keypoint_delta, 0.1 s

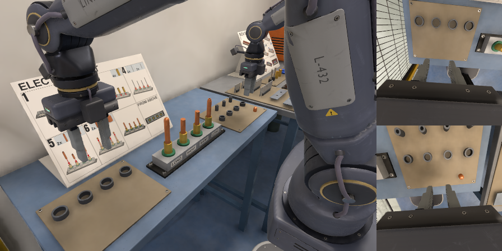R 243 334 848, 0 100 -1, 64 1 77, 28. L -187 264 364, 0 100 0, 63 0 77, 42. Base. Camera 448, 0 50 86, 100 0 0

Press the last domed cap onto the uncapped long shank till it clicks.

R535525531501500501500499502 L500500500500500500500500500 B500500500
